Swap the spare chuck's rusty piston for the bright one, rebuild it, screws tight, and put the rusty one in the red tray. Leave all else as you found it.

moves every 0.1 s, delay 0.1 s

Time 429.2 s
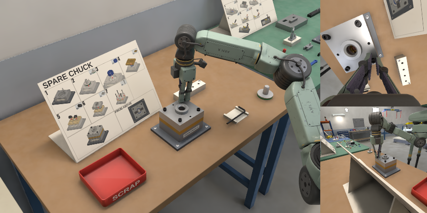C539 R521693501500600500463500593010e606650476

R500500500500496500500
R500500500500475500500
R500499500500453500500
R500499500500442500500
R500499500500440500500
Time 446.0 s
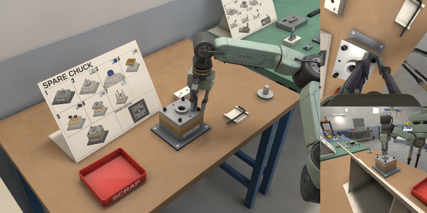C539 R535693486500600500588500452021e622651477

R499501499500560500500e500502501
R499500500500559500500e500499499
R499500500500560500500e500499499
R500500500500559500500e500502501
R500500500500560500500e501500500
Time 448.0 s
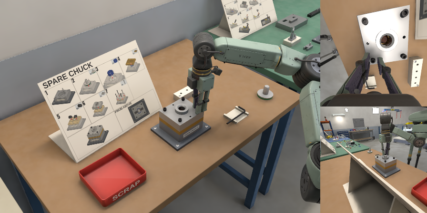C539 R534693486500600500448500585021e622651477

hold
hold
hold
hold
hold
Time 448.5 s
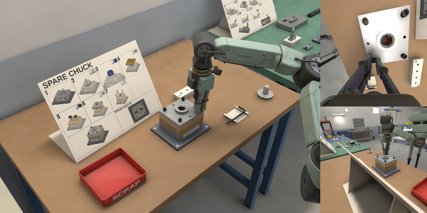C539 R534693486500600500448500585010e622651477

hold
R500500500500496500500
R500500500500475500500
R500500500500452500500
R500499499500442500500e495521510
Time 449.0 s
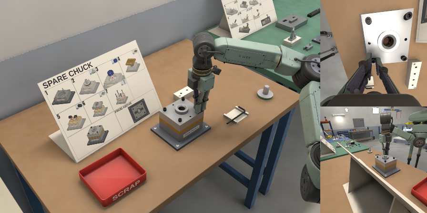C539 R534693486500600500435500576010e622652477

R500499499500440500500
R500499500500441500500e496512505
R500499500500440500500e499503501
R500499500500440500500
R500499500500440500500e501498499
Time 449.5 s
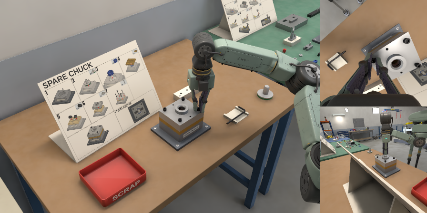C539 R534693485500600500403500476010e620659481

R500499500500439501500e501498499
R500500500500441501500e502497499
R500499500500441500500
R500499500500441500500e500500500
R500499500500440501500e501500500
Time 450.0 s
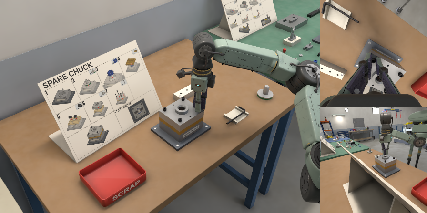C539 R535693485500600500479500402010e620660481

R500500500500441501500e502496498
R500499500500441500500
R500499500500441500500e500500500
R500499500500441501500e501498500
R500500500500441501500e501497499
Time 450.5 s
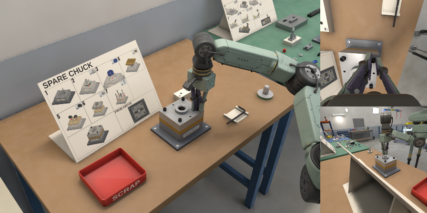C539 R535693485500600500579500439010e620660481

R500500500500440500500e499500500
R499500500500440500500e500498499
R499500500500440500500e500499500
R499500500500444500511
R499500500500464500500
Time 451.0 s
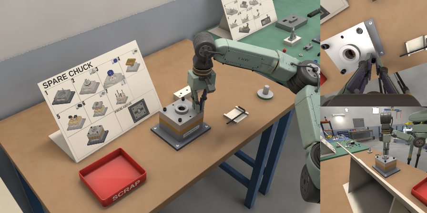C539 R535692486500600500590500543010e621659480

hold
hold
R501499500500504500500
R501499500500525500500
R500500500499547500500
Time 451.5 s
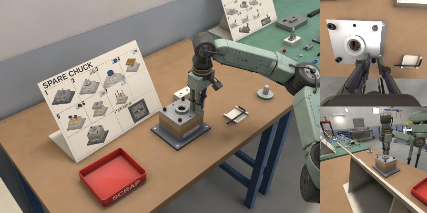C539 R535692486500600500573500568021e620661481

R500500500499558500500
R500500500500561500500e506479490
R500500500500560500500
R500500499500558500500e503488494
R500500500500560500500e501494497
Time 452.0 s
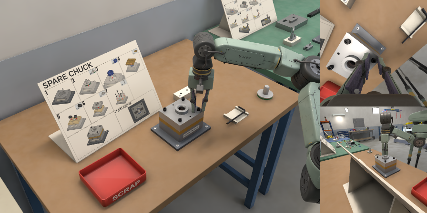C539 R535692486500600500597500474021e622652477

R500500500500560500500e500501501
R500500500500560500500
R500500500500559500500e500500500
R500500500500560500500e500501500
R499500500499560500500e499504502
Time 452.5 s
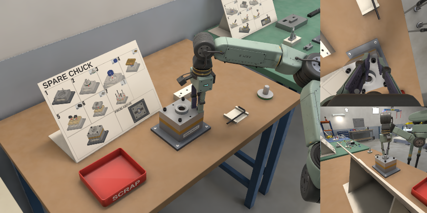C539 R535692485500600500519500402021e622650476

R499500500500559500500e499502501
R499500500500559500500e500500500
R500500500500560500500e500498499
R500500500500559500500e500498499
R500500500500560500500e500502501
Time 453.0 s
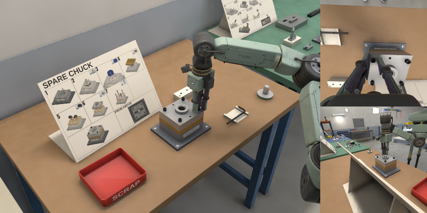C539 R534692486500600500420500440021e622651477

R500500500500561500500e500500500
R500500501500560500500e499502501
R500500501500560500500e500498499
R500500500499560500500e500500500
R501500500500555500500e500497499
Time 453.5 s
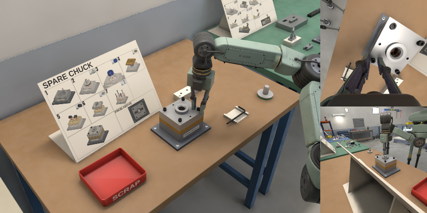C539 R534692486500600500412500547021e622650476

R500500500500535500500
R500500500500512500500
hold
hold
hold
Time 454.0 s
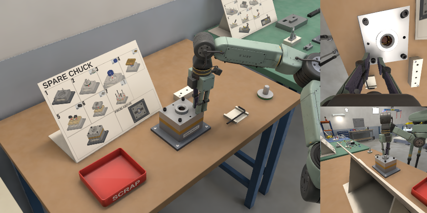C539 R534692486500600500447500585021e623649476

hold
R500500500500500500479
hold
hold
hold
hold
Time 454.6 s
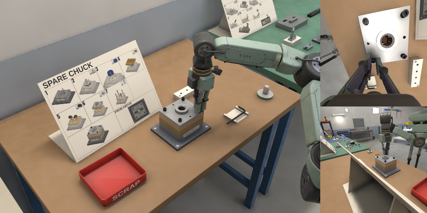C539 R534692486500600500447500585010e623649476

hold
hold
hold
R500500500500487500500
R500500499500463500500
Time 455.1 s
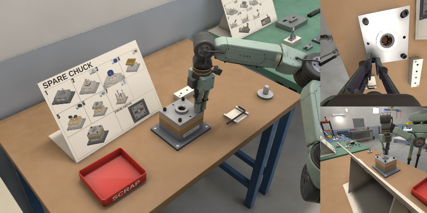C539 R534692486500600500445500584009e623649476

R500500499500446500500
R500500499500440500500
R500500499500440500500
R500500499500440500500
R500500499500441500500e498507503
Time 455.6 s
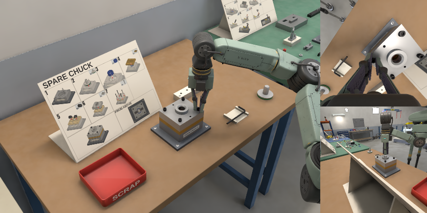C539 R534692486500600500400500498008e621657480

R500500500499441500500
R500500500499440500500e501498499
R500500500500441500500
R500500500500440501500e502499499
R500500500499440501500
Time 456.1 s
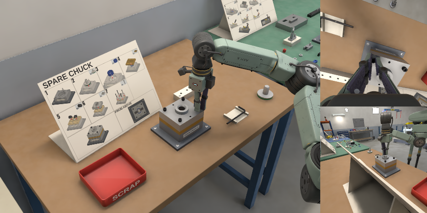C539 R534692485501600500458500409008e620660481

R500500500500442500500e501498499
R500500500500441500500e501497499
R500500500500441501500e502496499
R500500500500440500500e500500500
R500500500500439500500e500501500
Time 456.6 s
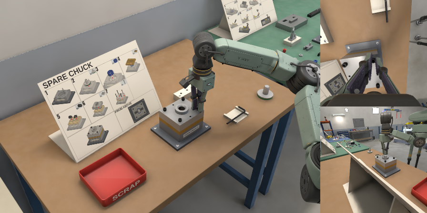C539 R535692485500600500563500422008e620659480

R500500500499441500500e500501500
R500500500499440500500e500499500
R499500500500440500500e500499500
R499500500500439500500e499503501
R499500500499439500500e500500500
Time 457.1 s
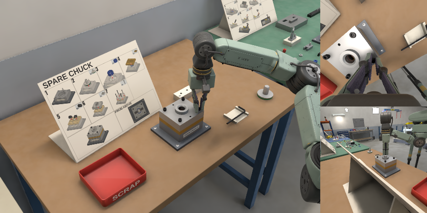C539 R535692486500600500597500522008e620659480

R499500500499454500512
R499500500500478500500
R499500500500494500500
R500500500
hold
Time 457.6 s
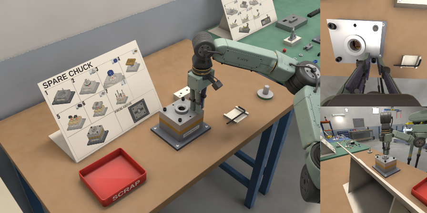C539 R534692486500600500572500570021e620660481

hold
R500500500500513500500
R500500500500537500500
R500500500500554500500e506482492
R501500499500559500500
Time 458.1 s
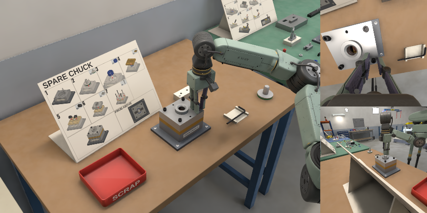C539 R535692486500600500592500539020e620658480

R501500499500559500500
R500500500500561500500e503489495
R499499500500560500500e501494497
R500500500500559500500e500501500
R500500500500560500500e500501500
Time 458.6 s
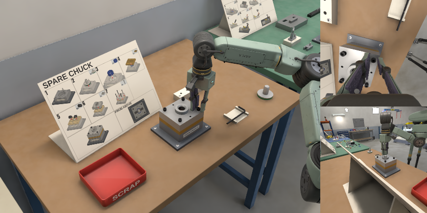C539 R535692485500600500576499435020e622650476

R499500500500559500500e500502501
R500500500500559500500e500498499
R500500500500560500500e500499500
R500500500500561500500e499501501
R499500500500560500500e499500500
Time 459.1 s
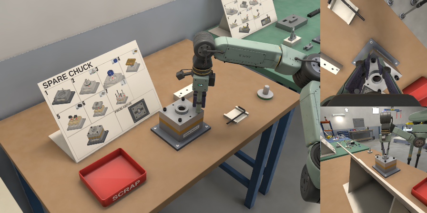C539 R535692486500600500474500404020e622650476

R499500500500559500500e499502501
R500500500500560500500e500498499
R500500500500559499500e500500500
R500500500500560499500e500498499
R500500500500559500500e500501501
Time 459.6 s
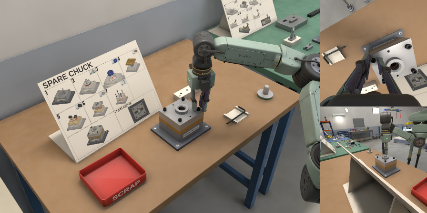C539 R534692485500600500402500481021e622650477

R500500501500559500500e500502501
R500500501500559500500e500501500
R500500500500560500500
R500500500500546500500
R501499500500522500500
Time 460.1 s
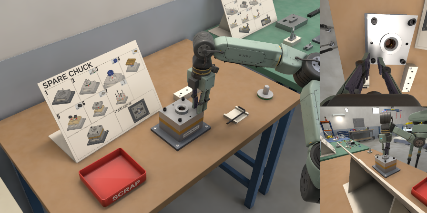C539 R534692486500600500438500579020e622649476

hold
hold
hold
R500500500500500500479
hold
hold
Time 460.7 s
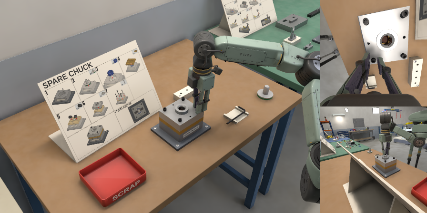C539 R535692486500600499448500585020e623647474

hold
hold
hold
hold
hold
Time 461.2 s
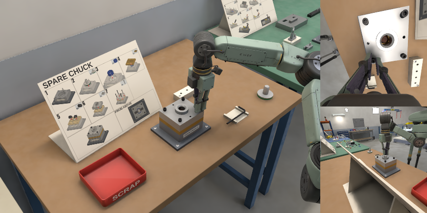C539 R534692486500600500448500585010e623647474

R500500500500486499500e497508505
R499500499500463499500
R499500499500447500500
R500500499500442501500
R500500499500441500500
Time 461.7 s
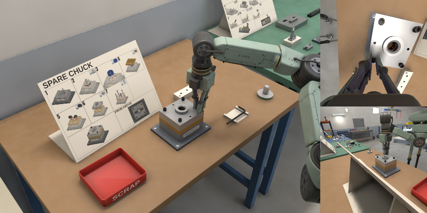C539 R534692486501600500415500552010e622652477

R500500499500440500500
R500500500499441500500
R500500500499442500500e498505502
R500500500499442500500
R500500500500441500500e501498499
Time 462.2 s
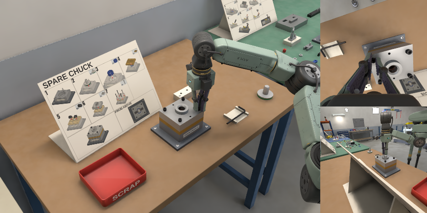C539 R534692485500600500415500447010e620659480

R500500500500441500500
R500500500500441500500e501498499
R500500500500441500500e501500500
R500500500500441500500e502497499
R500500500499440500500e500500500
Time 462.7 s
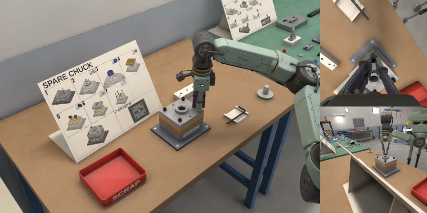C539 R535692485500600500508500400010e620660481

R500500501499441500500e501498499
R499500501500442500500e500500500
R499500500500441500500e500498499
R499500500500442500500e500500500
R499500500500442500500e499502501
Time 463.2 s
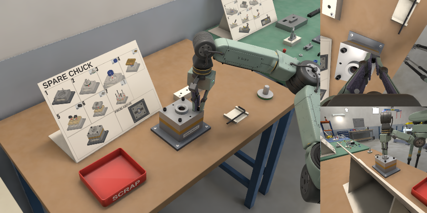C539 R535692486500600500593500464010e620659480

R499500500500442500500e500500500
R499500500500440500500e501498499
R499500500499441500500e500498499
R499499500499441500500
R499498500500455500500
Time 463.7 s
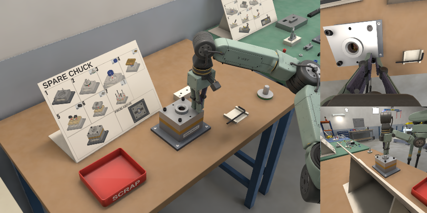C539 R535692486500600500574500567010e620659480

R499499500500478500500
hold
hold
R500500500500500500514
hold
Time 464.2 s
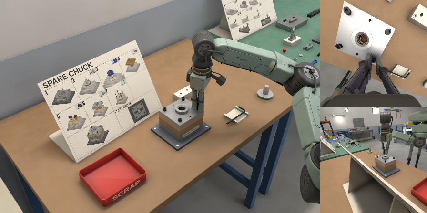C539 R535691486501600500541500591010e619661481

hold
hold
hold
hold
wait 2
R496493500500504500540
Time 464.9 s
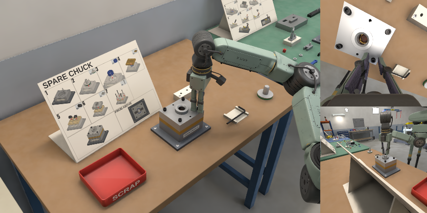C539 R535691486501600500540500591024e619661481

R490487499500508501540
R478490499500517501540
R469497499500525500537
R468500499501525500500
R475500499501520500500
